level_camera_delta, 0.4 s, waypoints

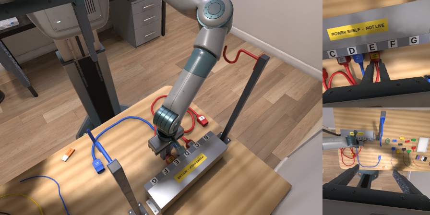R -206 266 311, 0 100 0, -83 0 -55, 128. L 20 758 338, 0 100 0, -78 0 -63, 17. Camera 1595, 0 79 61, 100 0 0

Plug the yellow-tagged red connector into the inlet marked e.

R502501497500500500500 L515501483496501497496
